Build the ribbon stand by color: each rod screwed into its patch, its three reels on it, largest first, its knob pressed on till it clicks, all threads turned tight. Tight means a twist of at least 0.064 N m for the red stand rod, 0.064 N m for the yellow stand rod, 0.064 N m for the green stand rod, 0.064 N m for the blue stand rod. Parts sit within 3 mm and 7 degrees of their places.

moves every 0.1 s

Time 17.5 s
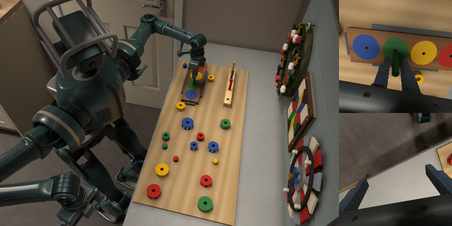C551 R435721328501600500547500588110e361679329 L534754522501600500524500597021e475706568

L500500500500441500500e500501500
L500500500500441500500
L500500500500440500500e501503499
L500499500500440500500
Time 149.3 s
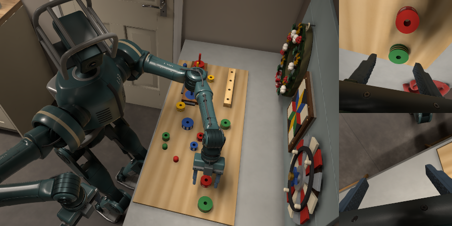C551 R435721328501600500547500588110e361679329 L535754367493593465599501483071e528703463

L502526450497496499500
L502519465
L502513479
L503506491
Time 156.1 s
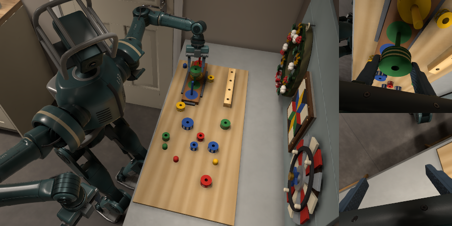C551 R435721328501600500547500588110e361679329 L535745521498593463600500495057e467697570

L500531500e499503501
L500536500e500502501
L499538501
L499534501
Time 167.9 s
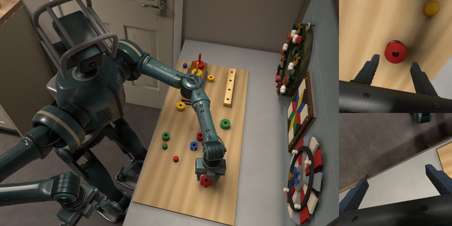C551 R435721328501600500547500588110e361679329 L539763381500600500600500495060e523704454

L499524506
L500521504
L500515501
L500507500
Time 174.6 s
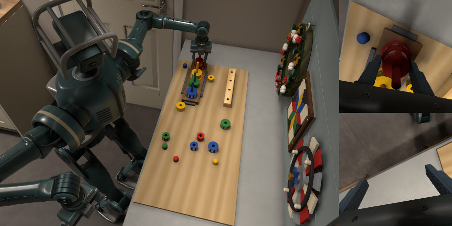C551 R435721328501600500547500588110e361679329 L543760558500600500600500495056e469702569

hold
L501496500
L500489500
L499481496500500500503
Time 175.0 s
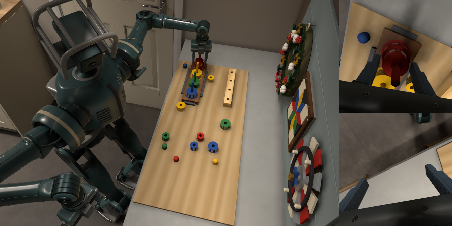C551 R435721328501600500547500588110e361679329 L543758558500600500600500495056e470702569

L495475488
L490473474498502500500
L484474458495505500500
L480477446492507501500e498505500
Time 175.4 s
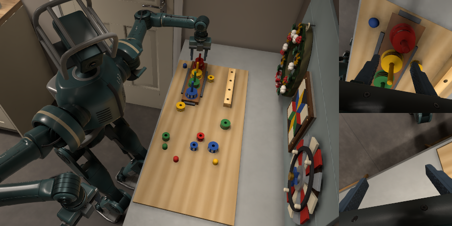C551 R435721328501600500547500588110e361679329 L539747547500600497600500491059e468702569

L478481441491508502500e501506500
L476486438491509502500e505504499
L475490436490510502500e507502499
L475495436490510503500e512500498
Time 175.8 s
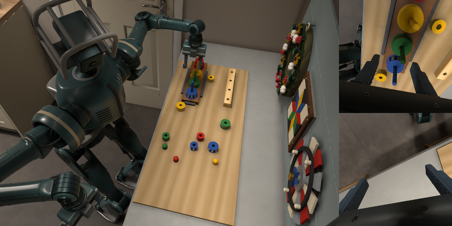C551 R435721328501600500547500588110e361679329 L529741521497599485598500478059e470704569

L475501437490510503500e517499496
L475510438490510503500
L475520440490510504500
L479530450491508504500
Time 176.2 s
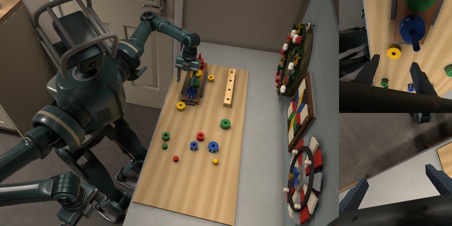C551 R435721328501600500547500588110e361679329 L519745496490596473593500464059e477702567

L484540462492507503500
L490539477494505502500
L495530489497503501500
L499518496
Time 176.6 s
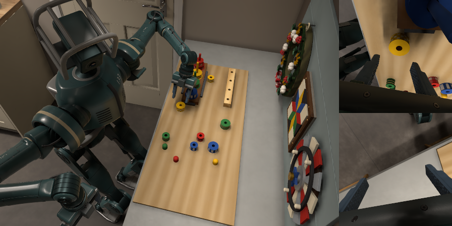C551 R435721328501600500547500588110e361679329 L514759484484593467590500457059e483700566

L501507499499500500500
L500502500
hold
hold
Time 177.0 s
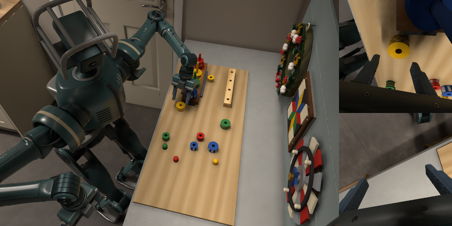C551 R435721328501600500547500588110e361679329 L514761484484593466590500457059e483700565

L501505500
L502511500
L502519500
L502523500
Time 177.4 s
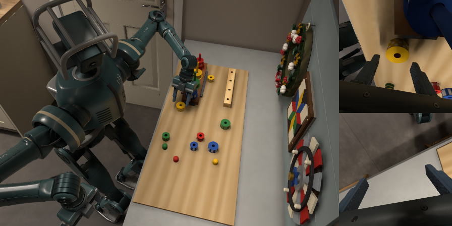C551 R435721328501600500547500588110e361679329 L515766484484593466590500457059e485700565

L501521500
L500515500
L500507500
hold
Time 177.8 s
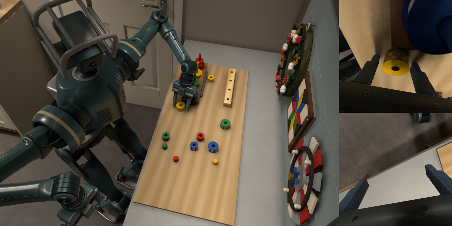C551 R435721328501600500547500588110e361679329 L515772484484593466590500457059e487700564

hold
L500500500500500500460
L500500500500500500460
L500500500500500500460
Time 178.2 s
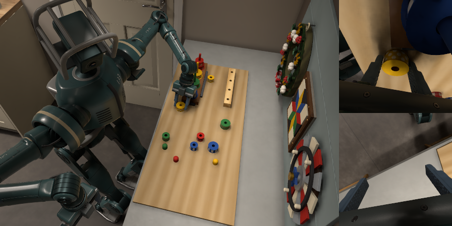C551 R435721328501600500547500588110e361679329 L515772484484593466590500457047e487700564

L500500500500500500460
L500499500500500500490
L500493500500500500490
L500484500500500500490
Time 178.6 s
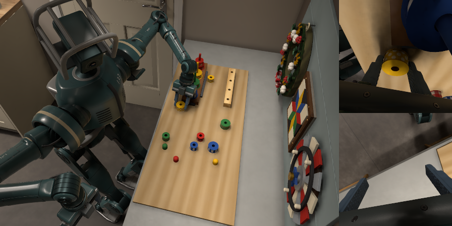C551 R435721328501600500547500588110e361679329 L515770484484593466590500457045e486700564

L502469502e489504503
L503456506
L507449514
L510448524
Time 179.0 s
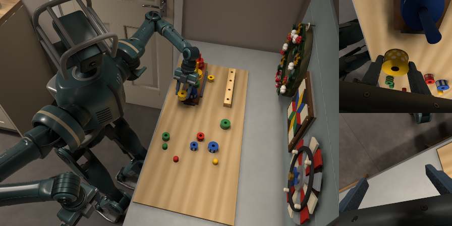C551 R435721328501600500547500588110e361679329 L517754487484593466590499457045e481701566

L516455535
L520465544
L523476552e489506502
L524486555e491507502
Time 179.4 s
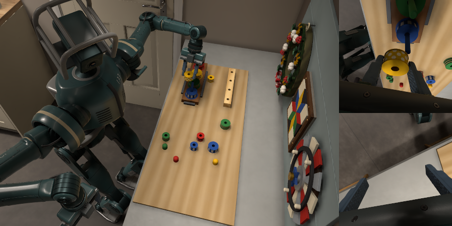C551 R435721328501600500547500588110e361679329 L526738508484592465590500457045e475703568

L525495557
L525501557501500500500
L523505554
L520507549
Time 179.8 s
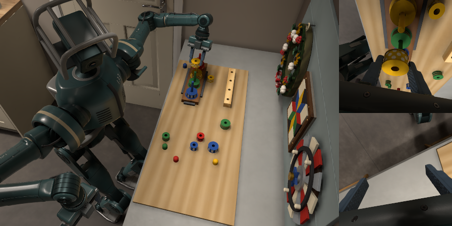C551 R435721328501600500547500588110e361679329 L535738531484592465590500457045e473703568

L515507535
L510506522
L505504511
hold
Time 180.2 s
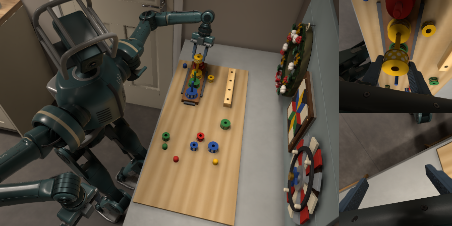C551 R435721328501600500547500588110e361679329 L539740539484593466590500457045e475702568

hold
hold
L500502500
L500504500
L500507500
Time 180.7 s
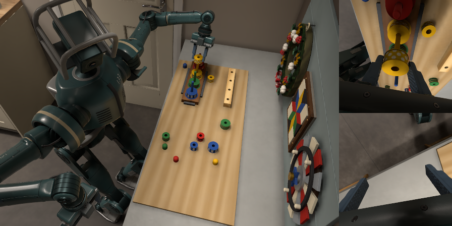C551 R435721328501600500547500588110e361679329 L539740539484593466590500457045e475702568

L500509500e498504500
L499515501
L500521500
L500530500
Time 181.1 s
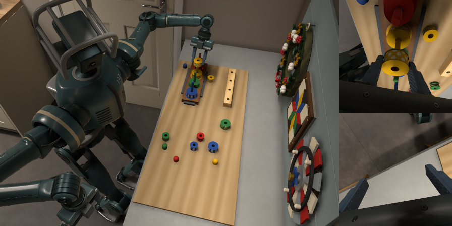C551 R435721328501600500547500588110e361679329 L539747539484593466590500457045e474703568

L500535500
L499531501
L500522501
L500511500
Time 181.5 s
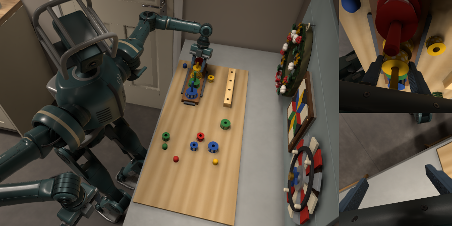C551 R435721328501600500547500588110e361679329 L538758539484593466590500457045e474703568

L500504499
hold
hold
L500501500501500500511
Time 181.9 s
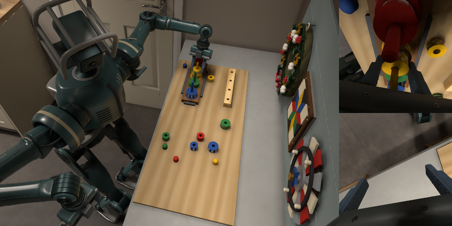C551 R435721328501600500547500588110e361679329 L539760539484593466590500457045e474703568

hold
L500500500
hold
L500495500
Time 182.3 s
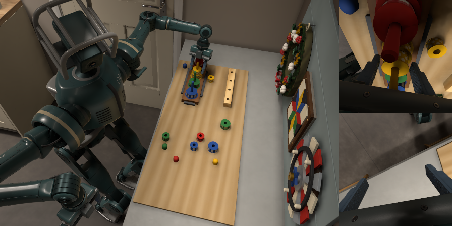C551 R435721328501600500547500588110e361679329 L539760539484593467590500457056e474703568

L500489500
L501478498500500500503e499502500
L503465493e504503499
L507461482502500499500
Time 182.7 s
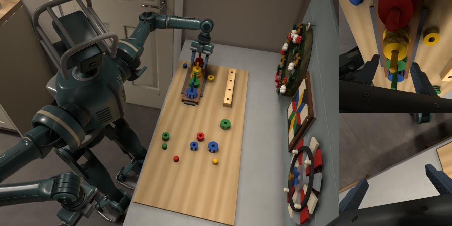C551 R435721328501600500547500588110e361679329 L539749537485593467590500457059e474703568

L512464466504500498500
L517473453506500498500
L520484446506500498500
L521496443507500497500
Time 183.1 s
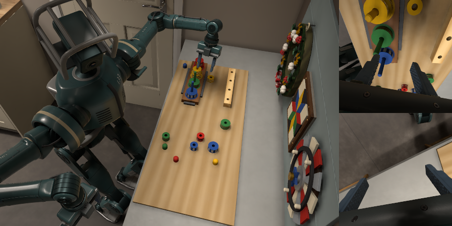C551 R435721328501600500547500588110e361679329 L547739517488596475590501457059e486701565

L522503441507500496500
L521509443507500496500
L520513444506500496500
L520517445506500496500e541491465
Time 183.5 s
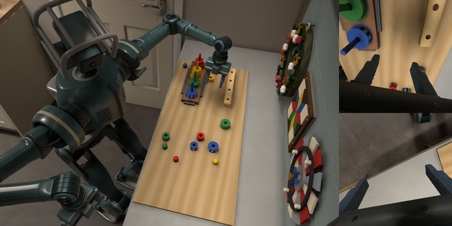C551 R435721328501600500547500588110e361679329 L556743492493599485590500457059e504697554

L521519446507500496500
L521521446507500496500
L519525447507500497500
L518526450506500497500
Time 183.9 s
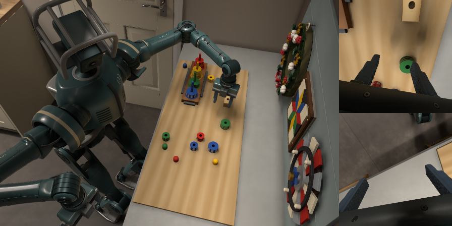C551 R435721328501600500547500588110e361679329 L564752472497600495590501457059e521695535

L517525455505501497500
L514521464503501497500
L509515477
L505509488
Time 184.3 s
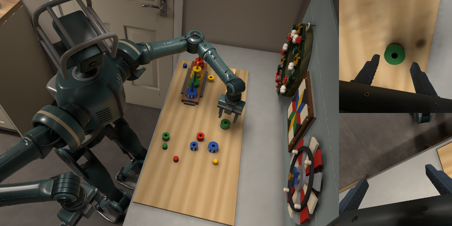C551 R435721328501600500547500588110e361679329 L569761456500600500590500457059e529698519

hold
L501500499
hold
hold
L499504502
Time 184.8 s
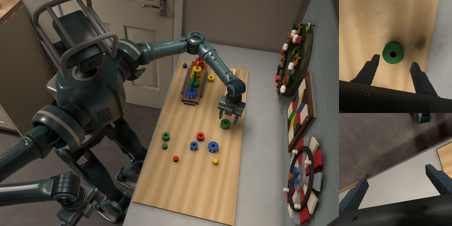C551 R435721328501600500547500588110e361679329 L570761455500600500590500457059e530698518

L498510504
L498518504e501503500
L498523503
L499520501
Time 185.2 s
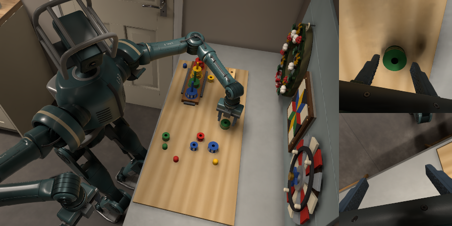C551 R435721328501600500547500588110e361679329 L569768456500600500590500457059e529700518

L499515501
L500508500
hold
hold
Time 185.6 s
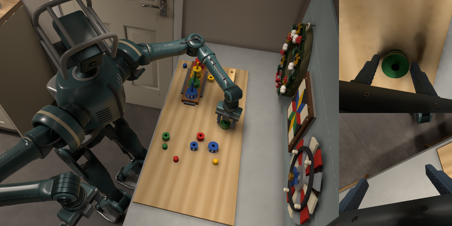C551 R435721328501600500547500588110e361679329 L569772457500600500590500457059e529701518

hold
L500499500500500500460
L500499500500500500460
L500500500500500500460
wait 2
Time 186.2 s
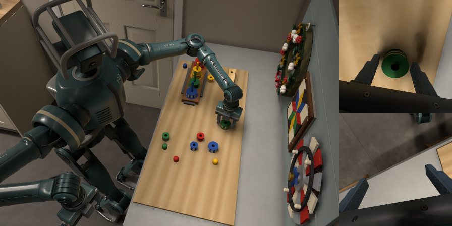C551 R435721328501600500547500588110e361679329 L569772457500600500590500457059e529701518

hold
L500500500500500500460
L500500500500500500490
L500496501500500500490
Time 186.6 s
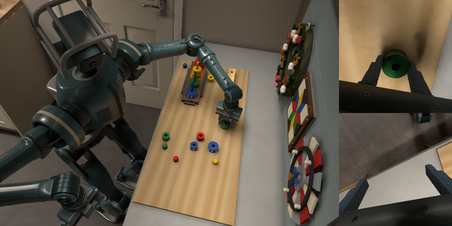C551 R435721328501600500547500588110e361679329 L569772457500600500590500457046e529701518

L500489501500500500490
L499479508
L497470522
L493465536
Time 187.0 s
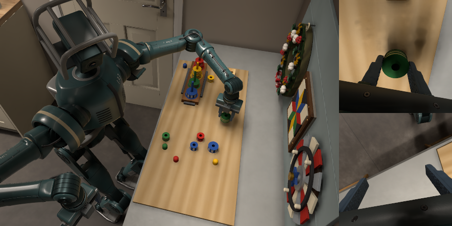C551 R435721328501600500547500588110e361679329 L568762463501600500590499457046e528698523

L488465546
L483469551
L479472554
L475476555501499501500
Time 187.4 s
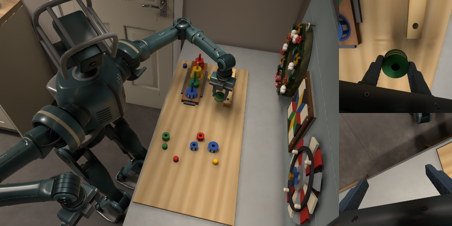C551 R435721328501600500547500588110e361679329 L560749485501600500590499457046e516696542

L472479555
L468482554500500501500
L465485553
L464489550
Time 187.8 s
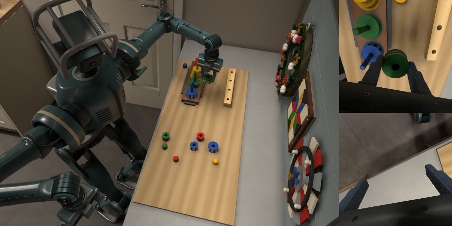C551 R435721328501600500547500588110e361679329 L546742508501600500590499457046e497698559

L465492546e451513524
L470495536e460513516
L479498524e473512509
L489499513e486505504
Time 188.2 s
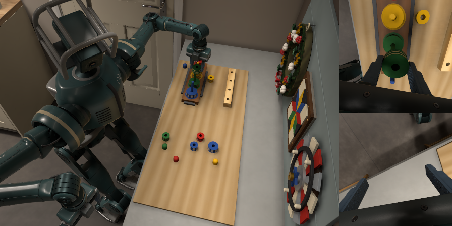C551 R435721328501600500547500588110e361679329 L535740521500600500590499457046e479703567

L496500505
L499500501
hold
hold
L500502500
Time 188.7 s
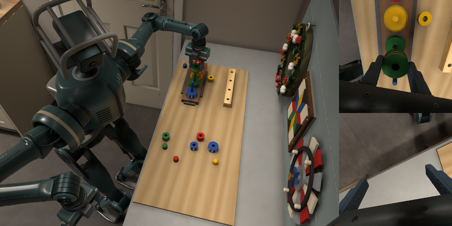C551 R435721328501600500547500588110e361679329 L535740522500600500590500457046e478704567

L500504500
L500506501
L500509501
L499515500
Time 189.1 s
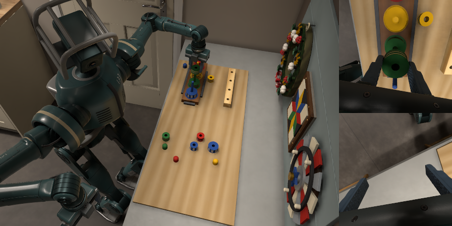C551 R435721328501600500547500588110e361679329 L535743522500600500590500457046e477704567

L499521500
L500529500
L500535500
L500532500
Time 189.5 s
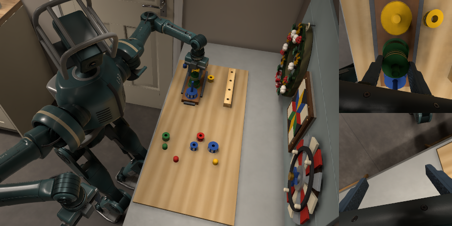C551 R435721328501600500547500588110e361679329 L534756522500600500590500457046e476703568

L500522500
L499511500
hold
hold
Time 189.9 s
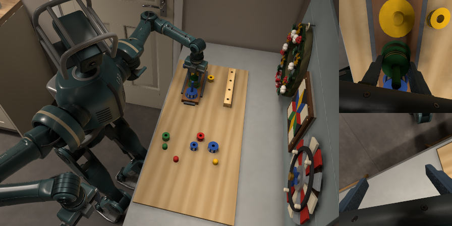C551 R435721328501600500547500588110e361679329 L534760522500600500590500457046e475702568

L500501500500500501511
Le500505500
L500500500500500500500
hold
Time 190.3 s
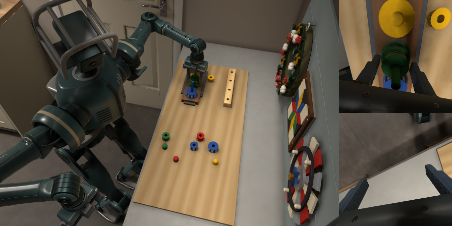C551 R435721328501600500547500588110e361679329 L534760522500600500590500457057e475704568

L500499500
L500494500
L501485499500500500503
L501472495
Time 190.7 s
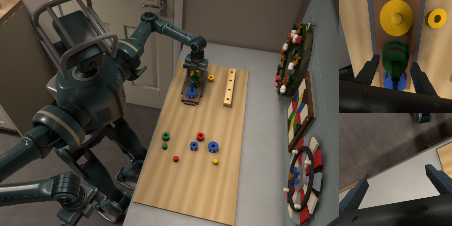C551 R435721328501600500547500588110e361679329 L534757522500600500590500457059e475704568

L502463489
L505462474
L507467460
L508478449
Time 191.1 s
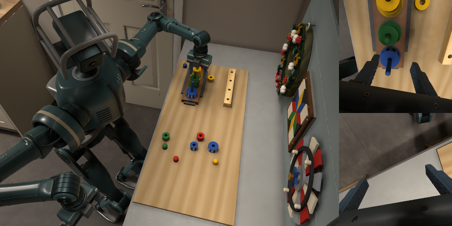C551 R435721328501600500547500588110e361679329 L537741509500600500590500457060e485701565

L509487442
L510496440
L510502440
L509507440e544487460
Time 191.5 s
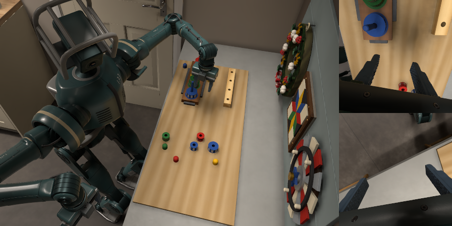C551 R435721328501600500547500588110e361679329 L541740483500600500590500457060e506696552

L509510441e540489458
L510513441e537490453
L510517442
L510518442
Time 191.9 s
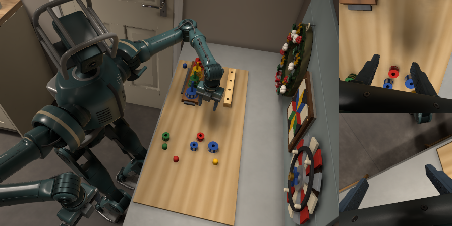C551 R435721328501600500547500588110e361679329 L545745458499600500590501457060e523691532

L510520443
L510522444500500499500
L509524445
L508523450
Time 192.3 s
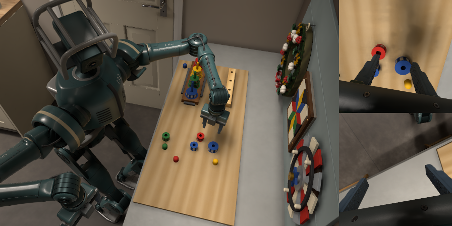C551 R435721328501600500547500588110e361679329 L548755434499600501590501457060e532694509

L508521457e506506459
L507516469e503505469
L505511482
L503505493
